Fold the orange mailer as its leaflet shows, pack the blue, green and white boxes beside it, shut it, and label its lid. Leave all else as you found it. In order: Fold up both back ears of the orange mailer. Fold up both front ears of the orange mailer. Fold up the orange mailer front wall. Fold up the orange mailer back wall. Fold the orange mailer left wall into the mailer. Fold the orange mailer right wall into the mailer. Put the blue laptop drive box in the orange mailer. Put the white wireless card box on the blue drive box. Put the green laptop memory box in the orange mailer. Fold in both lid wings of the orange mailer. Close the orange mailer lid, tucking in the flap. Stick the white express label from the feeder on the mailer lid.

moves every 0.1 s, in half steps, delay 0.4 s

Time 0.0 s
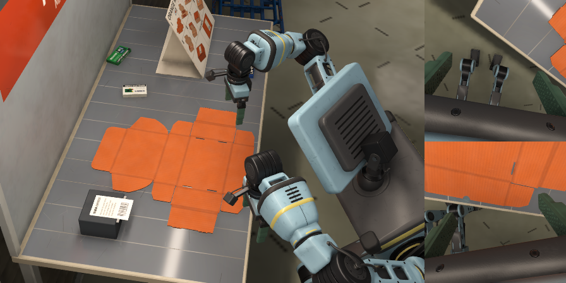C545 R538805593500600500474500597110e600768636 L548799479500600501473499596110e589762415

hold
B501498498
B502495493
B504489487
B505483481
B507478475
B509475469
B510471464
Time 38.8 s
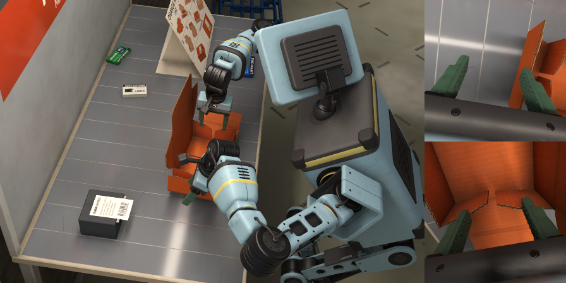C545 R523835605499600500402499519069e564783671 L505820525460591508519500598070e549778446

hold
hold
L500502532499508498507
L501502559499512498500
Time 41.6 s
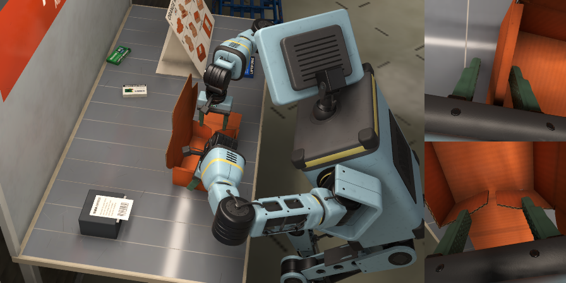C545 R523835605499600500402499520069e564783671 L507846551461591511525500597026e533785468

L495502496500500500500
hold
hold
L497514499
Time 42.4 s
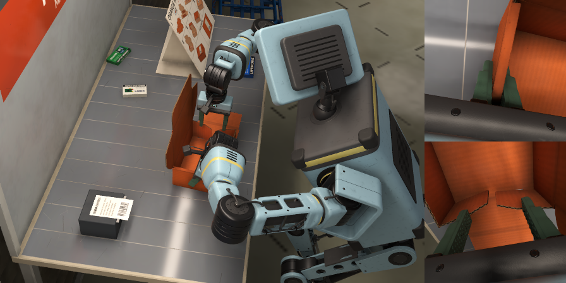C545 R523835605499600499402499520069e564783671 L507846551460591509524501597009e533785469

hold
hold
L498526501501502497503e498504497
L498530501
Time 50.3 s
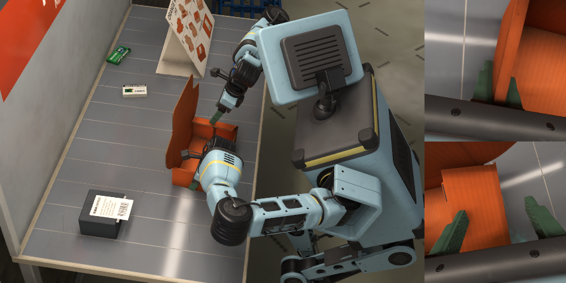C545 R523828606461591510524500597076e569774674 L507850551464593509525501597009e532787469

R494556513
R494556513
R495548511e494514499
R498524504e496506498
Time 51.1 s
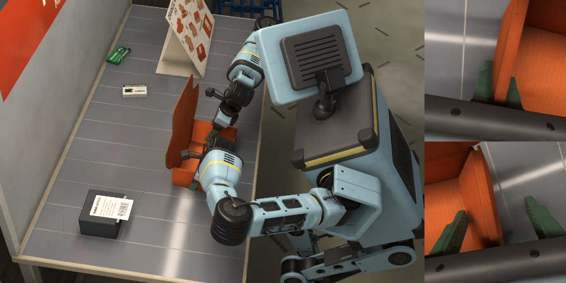C545 R522846608460591509524500597076e567784676 L507850551463593509525501597009e533787469

R498502501500500500460
R498502501500500500460
R498500501500500500460
R498500501500500500460
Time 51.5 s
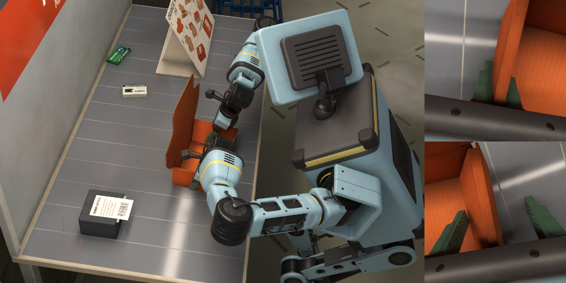C545 R522847608460591510524500597076e567783675 L507850551463593509525501597009e532787469

R498500501500500500461
hold
hold
R501502504
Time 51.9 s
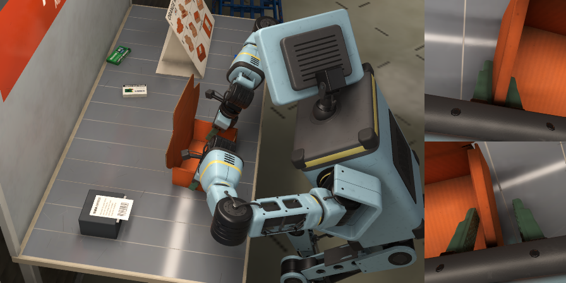C545 R522846608460591509524501597026e567783676 L507850551463592509525500597009e533787469

hold
R501502504502500499497
hold
hold
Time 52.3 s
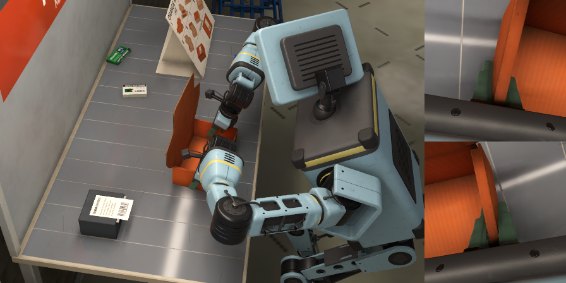C545 R521846608460591510525500597009e567783675 L507850551463592509525501597009e532787470

R499514503
R500526500
R500538500
R500546500502498499505
R501544502
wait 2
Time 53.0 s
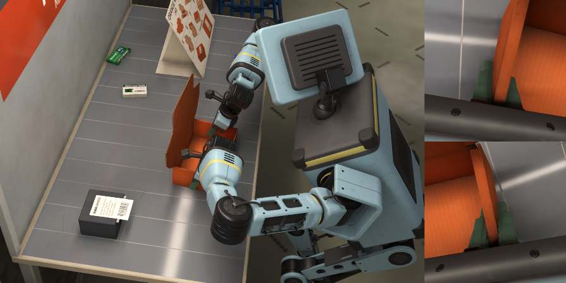C545 R521847608459591510525500597009e566784675 L507850551464593509525501597009e532787470

R500526500
hold
R500524500
hold
hold
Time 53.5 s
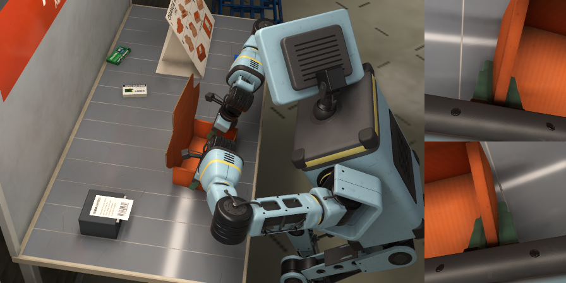C545 R521850608460591510525500597009e566786675 L507850551464593509525501597009e532787470

R500528500499498498510
R500532500499498498503
R498534501
R497538502
R498542504
R496544505
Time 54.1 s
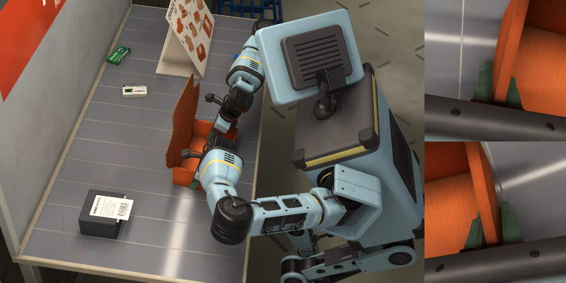C545 R522851608461591509525501597012e566786675 L507850551464593509525501597009e532787470

R496546505
hold
hold
R494534506504500507540 L494506499
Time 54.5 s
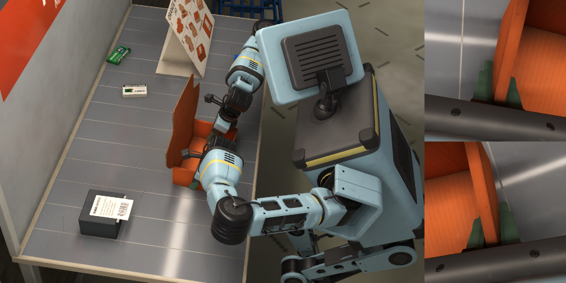C545 R522851607462592508524501597012e566787675 L507850551464593509525501597009e532787470

R494522506504502507540 L497502502
R494512506504502507540
R496496505503500508540
R510464501503500508540e507474500
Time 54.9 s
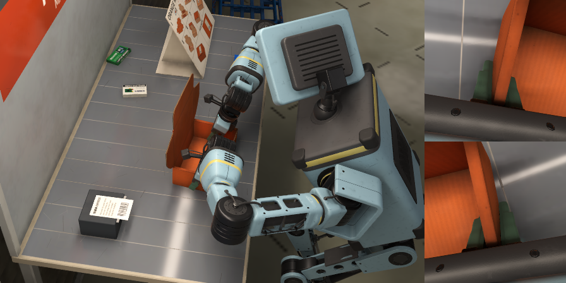C545 R522851607464593508524501597012e566787675 L507850551464593509525501597009e532787470

R526428495502500506540e514452500
R537402490501500504540e520442501
R540402499500504500531e525446505
R538432539498514494500e542468530 L498504501
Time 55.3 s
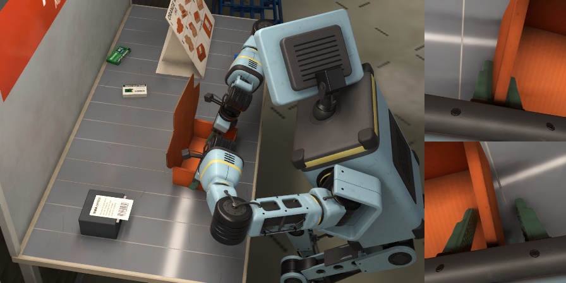C545 R524845608461592510525500597072e567785675 L507850551463592509525501597009e532787470

R534466583495524489500e563494559 L494506499
R529486608493530486500e575516572 L477506494501498502500
R528492614492534484500e580522569 L457506486502494503500
R528496614493536486500e582524561 L449506481502494503500
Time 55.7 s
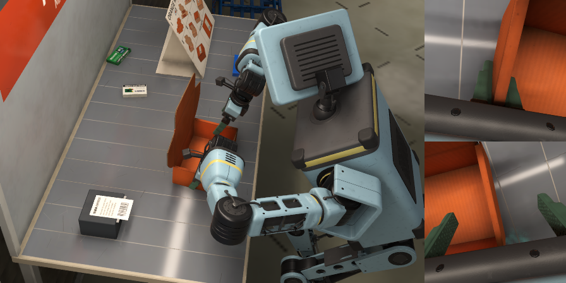C545 R531829610462592511529500596110e573774678 L507850551462592509525500597009e532787470

R527500612494538487500e578528551 L448506480502494503500
R528504614495542489500e578528544 L447506482501494504500
R528506614496544493500 L447506482501494504500
R525510613498548497500 L447506482501494504500
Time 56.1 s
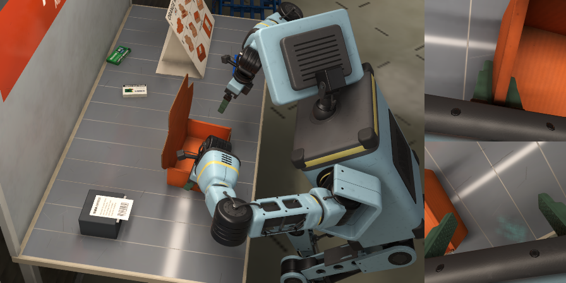C545 R538826638477596514555501583110e591778694 L499850548462592508521500598009e533787468

R525514613498552497500 L446506481501494504500e501502497
R525516613499554498500 L446506481502494503500e500502500
R524518611502554499500 L450506483502494503500e498508501
R526518610502554499500 L469506490501496504500e498508501
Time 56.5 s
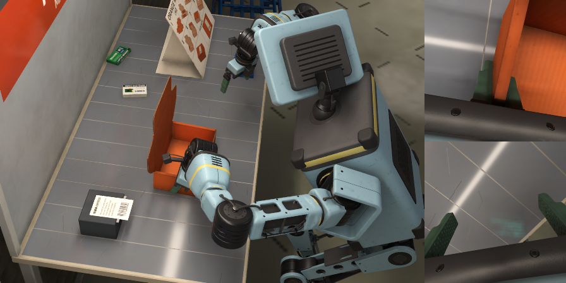C545 R544827660486598516578501563110e608786702 L490850545461592506517500599009e533788468

R526518610500556500500 L488506496e501502497
R527518612500556500500
R524518604502550499500
R513510563503532501500
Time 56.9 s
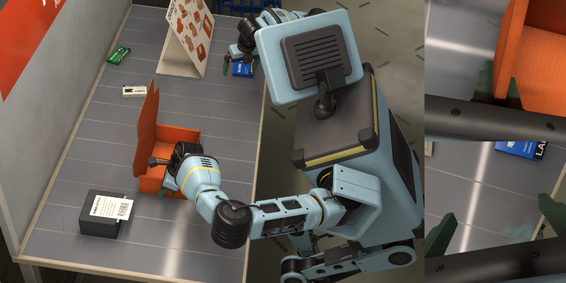C545 R550831685495598520597500526110e621792706 L481850542461592505513500599009e532789468

R503502519
hold
R496500498500498500500
hold
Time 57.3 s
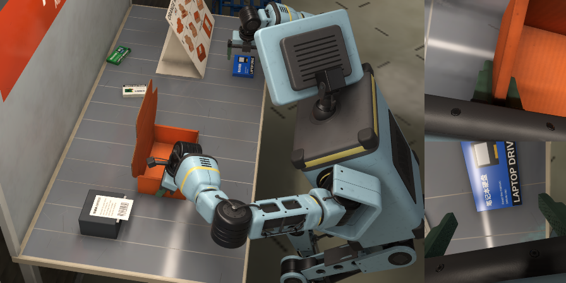C545 R555834706502598521600500490110e628796707 L481850542461592504513501599009e533788468

R499506503 L496508501502500503540
R502540525 L496506501502500503540
R502574547 L499498498501500504540
R502582542 L513466498499500503540
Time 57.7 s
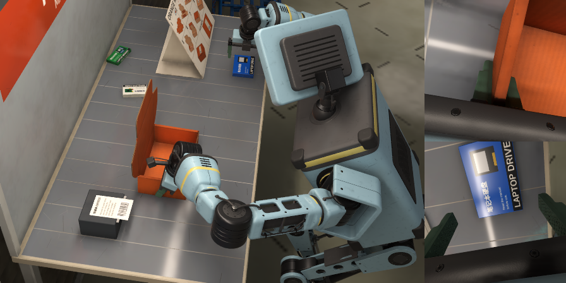C545 R555834706502598521600500491110e628796707 L481850542461592505513501599009e532788468

R501566523 L531424499501500502540
R501536509 L539394498501500502540e519448482
L540396495500500500539e521442488
L527434497e513468491
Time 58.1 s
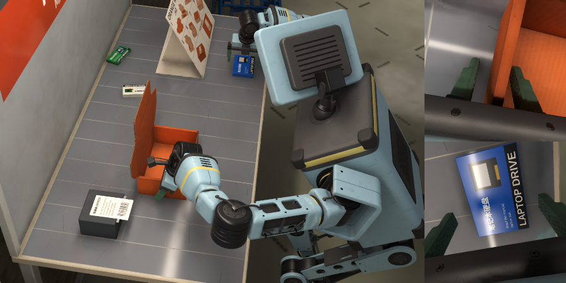C545 R555847713502598521600500491110e631799707 L482847542460592505513500599057e533787467

R500500500 Le503492501
hold
hold
hold
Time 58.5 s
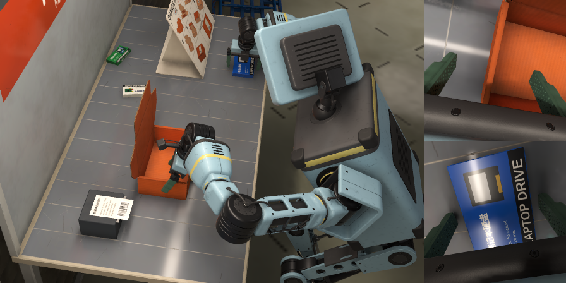C545 R556852714502598521600500491110e631800707 L489827541460591505513500599110e537778464

hold
L500500500
R503500501 L502500499
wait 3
R500500500500500500473 L509480489506534506460
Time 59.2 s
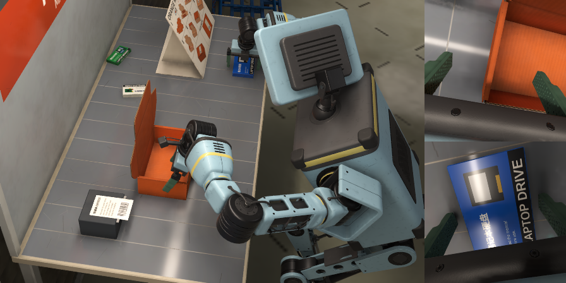C545 R555852714502598521600500491110e632800707 L489827541460591505513500599110e537777464

R500492500 L520460479513570513460
R501446497 L527452472517582515460
R499402496 L528454474516582513460e554528418
R488392482500492500500 L529454476516582513460e548532434
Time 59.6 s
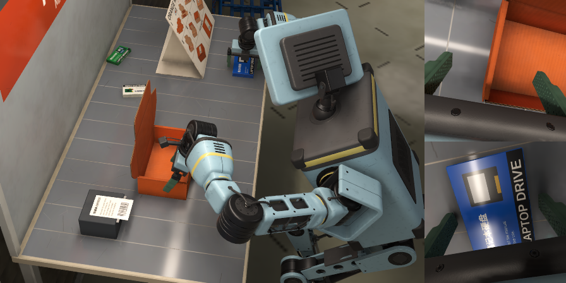C545 R556852715502598521600500491110e632800707 L490826541460591507516500599110e539778461

R472402461500484500500 L529454476516580513474e531552453
R452436436500474500500 L529456471516580513500e519554468
R435472418502464499500e441462491 L530458470516580513500e511538481
R429492408502460499500 L533456471514580514500e506522491
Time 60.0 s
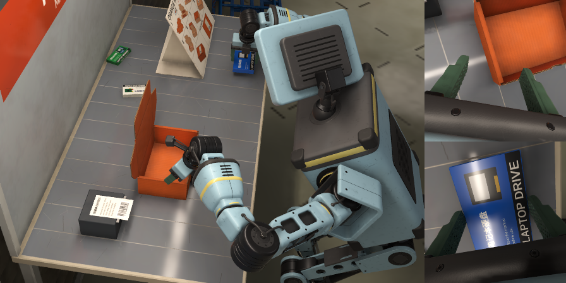C545 R555838714501598521600500492084e629797707 L496816536467584542570493571056e550785442

R427496402500458500500 L535456469514580514500e495510503
R426500400500458500500 L524470479511556509500
R424498401500458500500 L510490493
R426496400500458500500 L501500502500504500500
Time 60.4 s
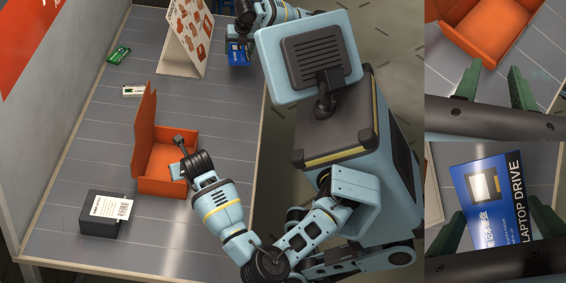C545 R544826699497598521599500514084e616789705 L503806529493575566598495517037e553794438

R426496400500458500500
R426498400500458500500e418478454 L500500500
R428496399498458501500e422478449
R433496396498460501500e424486445
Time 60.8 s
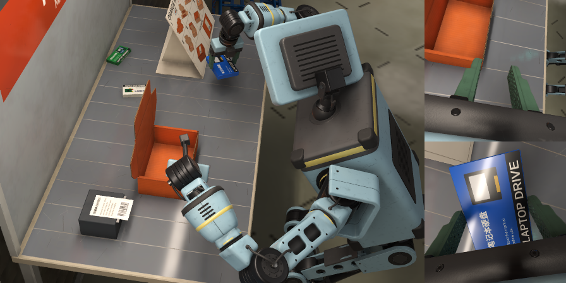C545 R527826677491598519589500545084e599784699 L507801526511571570599500484037e552795439

R439498394500462500500e426490439
R446498391500464500500e429490434
R453498387499466503500e437494434
R464500382499470503500e442494431
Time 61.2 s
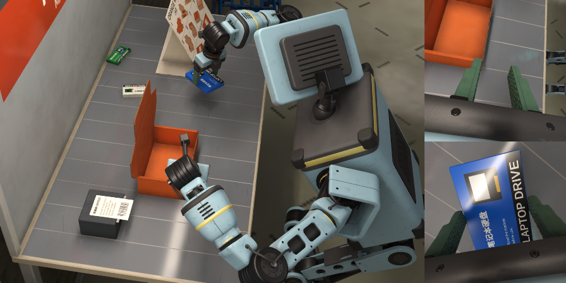C545 R511825654486598515570500571084e581780687 L507801526512571570599500484037e552794439

R472500379500472500500e444494424
R476502379500474500500e449494421
R479500379500476500500e453496416
R480500381500476500500e459498414
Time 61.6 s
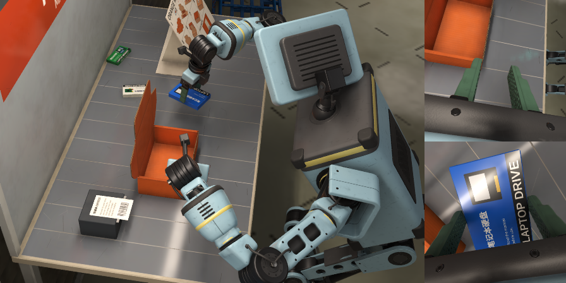C545 R500825629482598510549500587084e566778672 L507801526512571570599500484037e552794439

R479502379500476500500e465498408
R479508382499476503500
R480520388499476503500
R479556425500484500500
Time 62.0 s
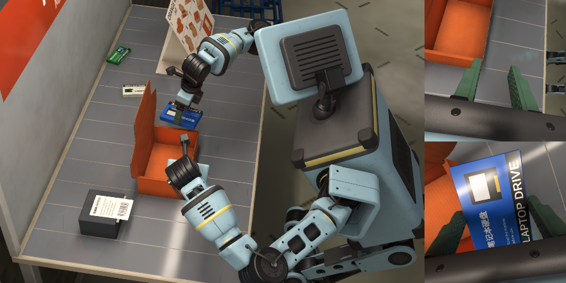C545 R494826599481598506529500596084e556777654 L507801526512571570599500484037e552794439

R480594470500494500500e482548473
R484604498e489548495
R491590504e492546503
R494554502e497528502
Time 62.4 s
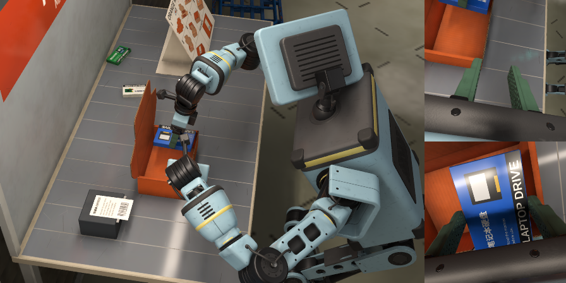C545 R491829577479598503514500599084e549782635 L507801526512571570599500484037e552794439

R498522501
hold
hold
R501504502500500500515
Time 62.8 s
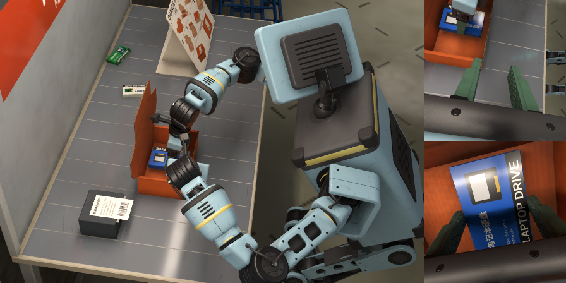C545 R488850576480598503513500599084e548791634 L507802526512571570599500484037e552795439

hold
hold
hold
R500494500
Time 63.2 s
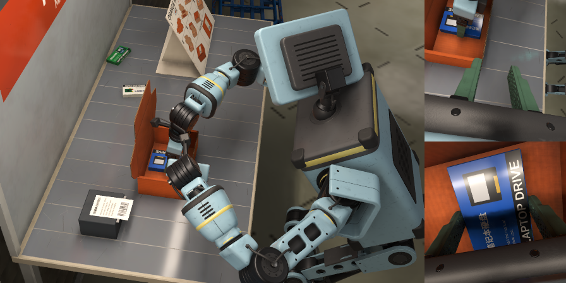C545 R488850576479598503512500599084e548791634 L507801526511571570599500484037e552794439

R509460499
R519414497
R528392503
R534396515e519438525
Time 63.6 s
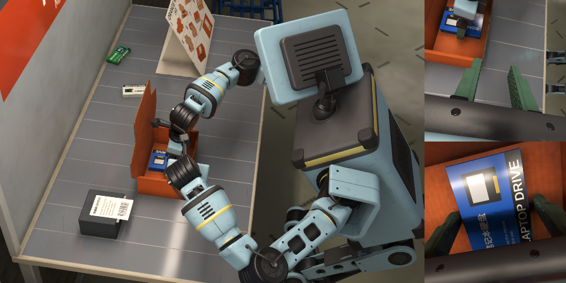C545 R488851576479598503512500599099e548791634 L507801526512571570599500484037e552794439

R541428547
R552468581
R555494600499502498500
R556500605499504498500e545500607
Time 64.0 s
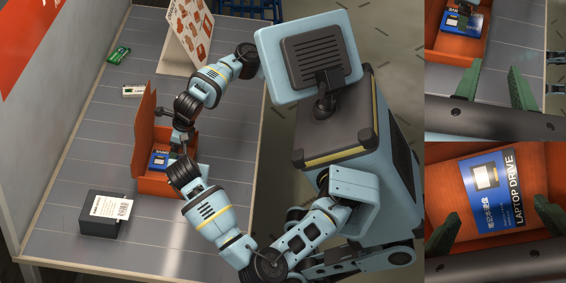C545 R492833576479598503512500599099e550780638 L507801526512571570599500484037e552794439

R556502605e555498603
R557502604502502499500
R557502604
R556500605501502497500
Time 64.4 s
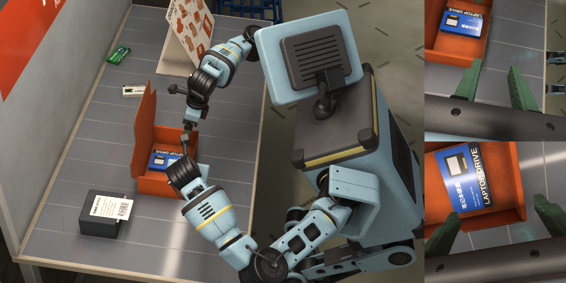C545 R503826594479598502513501599099e559777660 L507801526512571570599500484037e552794439

R556500605499504498500e578514580
R556502602e587512576
R556500602
R556500602502502499500
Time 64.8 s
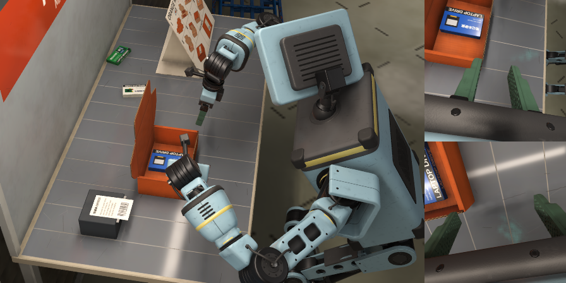C545 R515825617479598503515500599099e573779680 L507801526512571570599500484037e552794439

R556500602
R555500600500502500500
R555500600499504498500
R556498602
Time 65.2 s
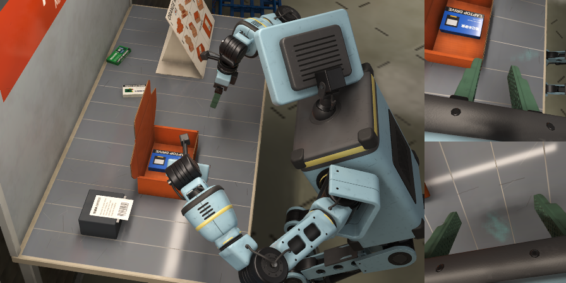C545 R528825639479598503516501599099e593783696 L507801526512571570599500484037e552794439

R556500602502502499500
R553500597
R535500566
R512500525500502500500
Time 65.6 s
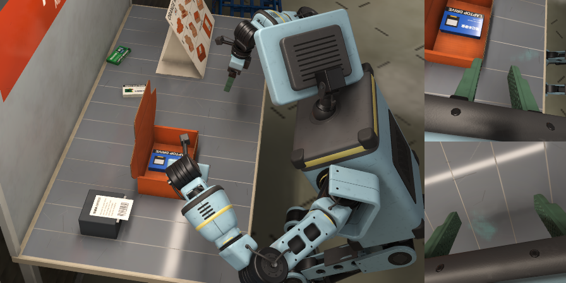C545 R540825662479598503519501598099e615791705 L507801526512571570599500484037e552794439

hold
hold
hold
hold
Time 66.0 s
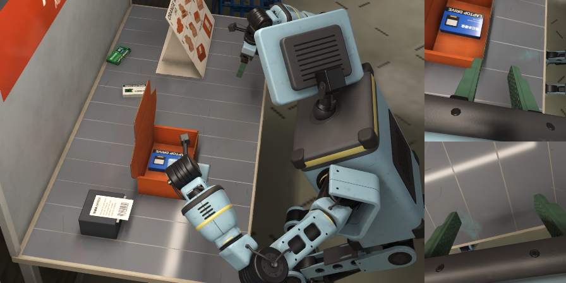C545 R550825679479598504519500598099e628795707 L507801526511571570599500484037e552794439

B502501502
B512504512
B526509526
B539514539
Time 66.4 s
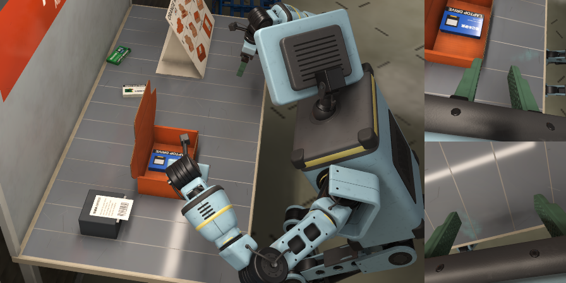C545 R549825679479598504520500598099e628795707 L507801526511571570599500484037e552794439

B548517547
B552518550
B549518548
B541515541
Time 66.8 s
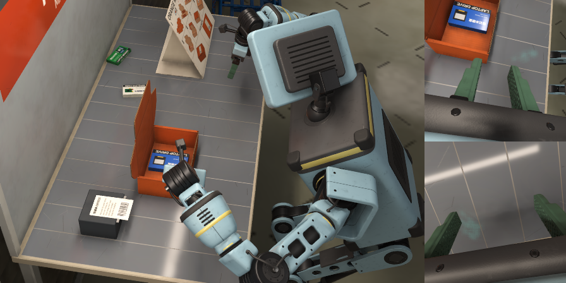C545 R531825671479598502513500599099e607795703 L499801515506571570600500491037e550794431

B529510530
B514505515
hold
hold
